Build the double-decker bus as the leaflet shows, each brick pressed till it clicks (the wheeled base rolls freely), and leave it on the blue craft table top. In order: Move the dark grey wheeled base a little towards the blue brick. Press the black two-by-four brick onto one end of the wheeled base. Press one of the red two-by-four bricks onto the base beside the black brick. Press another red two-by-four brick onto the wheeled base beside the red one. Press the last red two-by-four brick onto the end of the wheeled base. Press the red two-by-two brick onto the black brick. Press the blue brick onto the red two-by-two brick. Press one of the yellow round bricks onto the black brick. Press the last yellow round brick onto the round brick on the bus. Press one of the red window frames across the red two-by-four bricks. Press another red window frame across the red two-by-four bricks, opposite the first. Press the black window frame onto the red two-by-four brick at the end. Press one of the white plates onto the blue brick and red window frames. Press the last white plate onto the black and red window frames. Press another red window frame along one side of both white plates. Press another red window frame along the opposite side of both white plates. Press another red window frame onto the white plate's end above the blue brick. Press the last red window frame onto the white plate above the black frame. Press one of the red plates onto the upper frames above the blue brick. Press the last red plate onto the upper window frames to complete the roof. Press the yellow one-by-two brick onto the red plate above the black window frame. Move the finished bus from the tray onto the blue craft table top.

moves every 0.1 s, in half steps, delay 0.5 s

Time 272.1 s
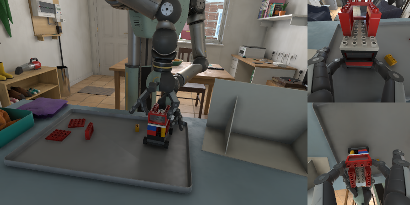C522 R507568388498600501403498525057t500462645i523587641m500536646r477589640e445464409 L514591416480543412404507526058t500540645i523423645m500464647r477422645e576551540

R495502502
R496502500
R500504500
hold
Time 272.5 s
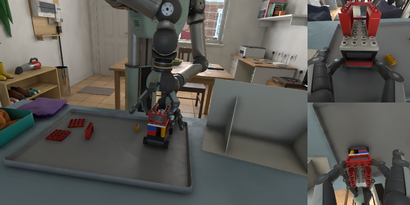C522 R507568389498600501403498525056t500462644i523587641m500536646r477589640e446464409 L514591416480543412404507526058t500540645i523423645m500464647r477422645e576551540

R502508505
R502512505
R500518504
R501522503
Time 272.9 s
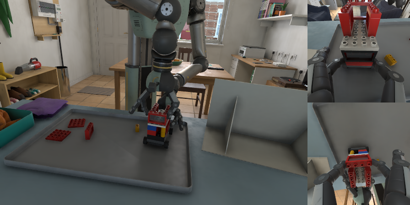C522 R507568389498600501403498525056t500462644i523587641m500536646r477589640e445464409 L514591416480543412404507526058t500540645i523423645m500464647r477422645e576551540

R500524504
R499516502
R501512503
hold
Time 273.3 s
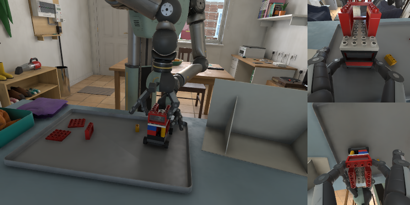C522 R507568389498600501403498525056t500463644i523587641m500537646r477589640e446464409 L514591416480543412404507526058t500540645i523423645m500464647r477422645e576551540

hold
R499500502
R499492502
R501490503
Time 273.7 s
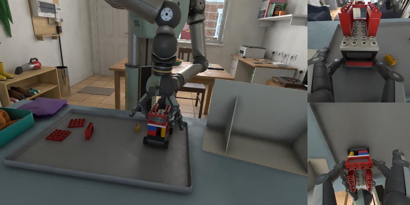C522 R507571389498600501403498525056t500463644i523587641m500537646r477589640e446465409 L514591416480543412404507526058t500540645i523423645m500464647r477422645e576551540

R501488503
hold
R501494503
hold
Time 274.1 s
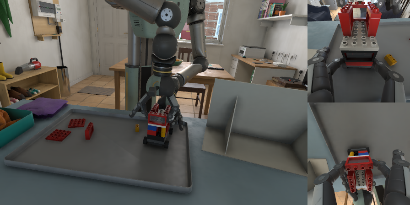C522 R507571389498600501403498525056t500462644i523587641m500536646r477589640e446465409 L514591416480543412404507526058t500540645i523423645m500464647r477422645e576551540

hold
R501500503
R501502503t500525494m500461487
Rt500509499m500486498
